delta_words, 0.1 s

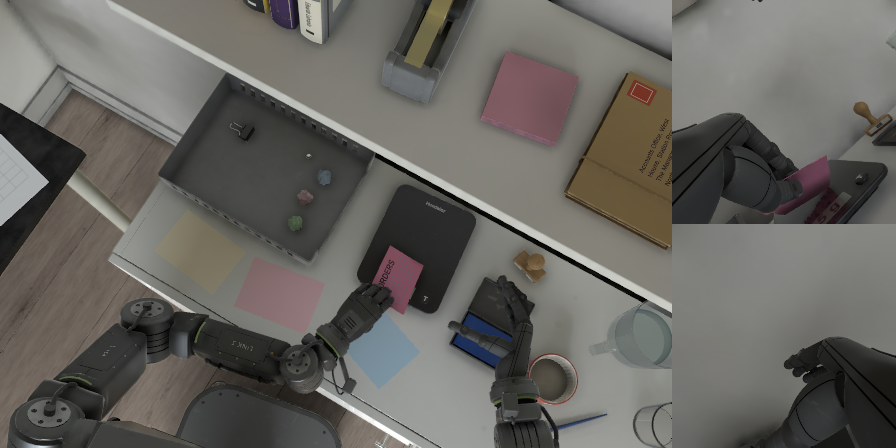R 205 1007 150, -65 20 73, 76 7 65, 81, tips 13 -10 103, 18 89 104, 3 90 105, -11 90 102, -24 88 86. L 92 1273 197, 54 67 51, -48 74 -46, 0, tips 13 -31 104, 18 -42 105, 3 -45 104, -11 -40 103, -23 -41 92. Camera 1353, 0 97 26, 100 0 0

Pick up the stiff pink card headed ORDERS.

R right 0 tipaway 0 L up 41 away 16 tipnear 1 cw 2 tipleft 1 open 1t501493498i500501499m500499501r500501500l500500500
